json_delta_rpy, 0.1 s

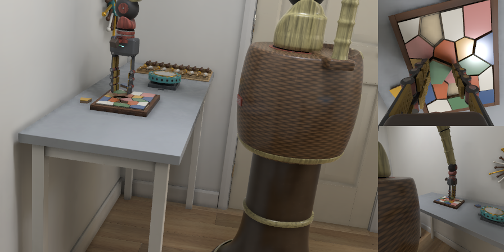R 590 -176 57, 0 1 -100, -91 41 0, 42. Base. Camera 601 1467 457, -15 -94 -30, -99 13 10

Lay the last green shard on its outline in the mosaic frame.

{"arm": {"position": {"x": 0.1, "y": 0.1, "z": -3.3}, "grip": 0.30}}
